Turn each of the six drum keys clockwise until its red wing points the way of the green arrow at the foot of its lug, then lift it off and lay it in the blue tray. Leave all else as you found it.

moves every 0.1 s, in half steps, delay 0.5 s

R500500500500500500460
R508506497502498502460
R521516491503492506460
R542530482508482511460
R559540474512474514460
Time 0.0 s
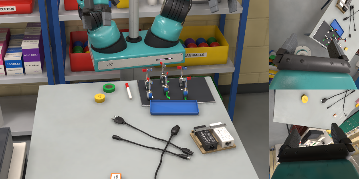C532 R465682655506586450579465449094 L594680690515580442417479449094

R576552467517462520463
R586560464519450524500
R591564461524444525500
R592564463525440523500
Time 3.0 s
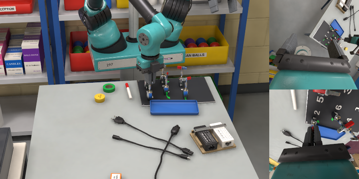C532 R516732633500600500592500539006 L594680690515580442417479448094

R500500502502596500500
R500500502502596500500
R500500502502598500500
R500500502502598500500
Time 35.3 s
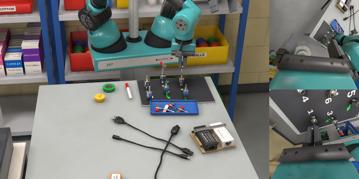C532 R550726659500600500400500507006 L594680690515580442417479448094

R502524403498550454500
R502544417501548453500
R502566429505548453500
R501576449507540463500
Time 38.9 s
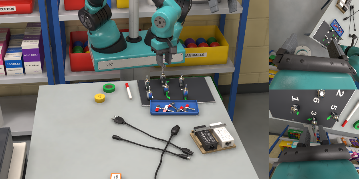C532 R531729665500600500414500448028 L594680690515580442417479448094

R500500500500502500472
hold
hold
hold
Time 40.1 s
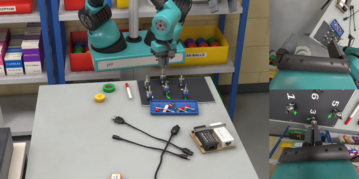C532 R530732666499600500405499469006 L594680690515580442417479448094

R500500500500598500500
R500500500500588500500
R498500500500572500500
R498500500500542500500
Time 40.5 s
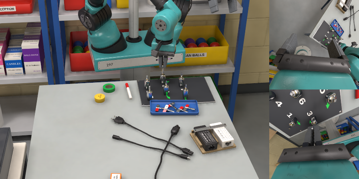C532 R531732666499600501408499539006 L594680690515580442417479448094

hold
hold
hold
R498490500
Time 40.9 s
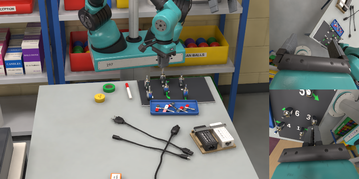C532 R531732666500600500450499587006 L594680690515580442417479448094

R498480500
R498466500
R501464494498498500500
R514474468492494489500
R528488438484488476500
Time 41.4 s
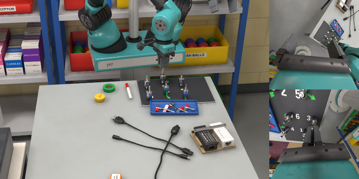C532 R531731666500600501456499590006 L594680690515580442417479448094

R536504414475480465500
R543514405468476460500
R543518401464476459500
R541518405462476459500
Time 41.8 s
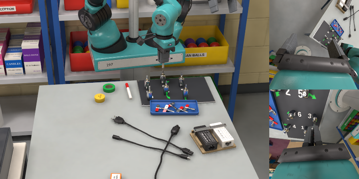C532 R532725663503600498455503589006 L594680690515580442417479448094

R533518423467480466500
R526518438472486476500
R523518448475488479500
R523526448477488483500
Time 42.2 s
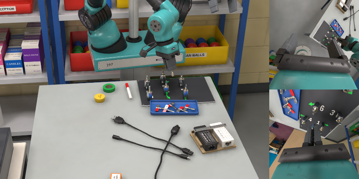C532 R540727643532593480446534577006 L594680690515580442417479448094

R521536449480488489500
R517548451483488496500
R516556455488488502500
R513554464492492503500
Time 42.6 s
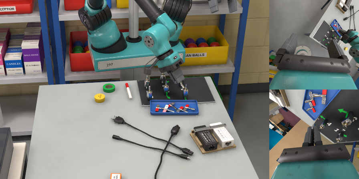C532 R547731629553578467448561560006 L594680690515580442417479448094

R509540479496496503500
R503524490
hold
hold
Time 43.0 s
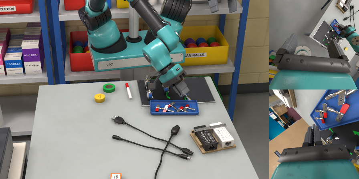C532 R551741618559572463445569547006 L594680690515580442417479448094

R500500500500500500510
hold
hold
hold
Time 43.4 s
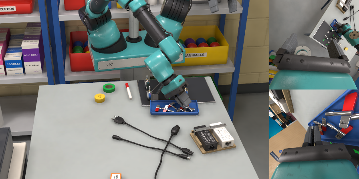C532 R552747615559572463444569545006 L594680690515580442417479448094

hold
R493490505
R482476513502500500512
R467456527508500497500
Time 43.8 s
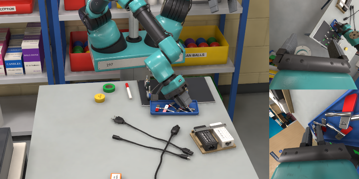C532 R552747615559572463444569545016 L594680690515580442417479448094

R454438543519498493540
R447420556531498490540
R447412568540498486540
R450410574542498486536
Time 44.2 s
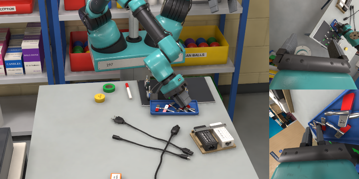C532 R550745616559572464444569545016 L594680690515580442417479448094

R454418571541498488500
R466432559531498494500
R474450544522498495500
R484470527512498496500
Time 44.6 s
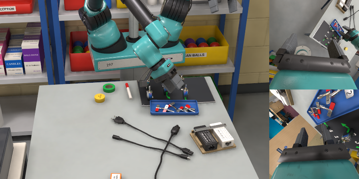C532 R540729628565573479449562559052 L594680690515580442417479449094

R493488509
hold
R500500500
hold
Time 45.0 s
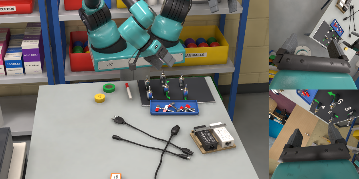C532 R531714641570572496452551571079 L594680690515580442417479449094

hold
hold
hold
hold
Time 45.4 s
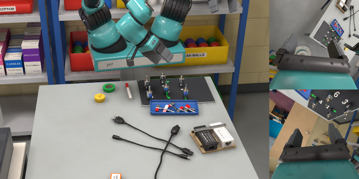C532 R530712642570571498452550572079 L594680690515580442417479448094

hold
hold
hold
hold
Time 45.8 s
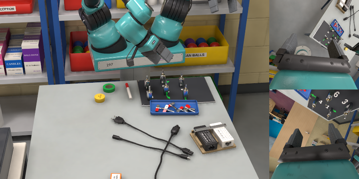C532 R530712642570571498452550572079 L594680690515580442417479448094

hold
hold
hold
hold
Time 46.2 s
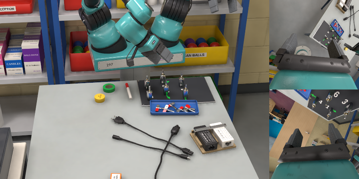C532 R530712642570571498452550572079 L594680690515580442417479448094

done
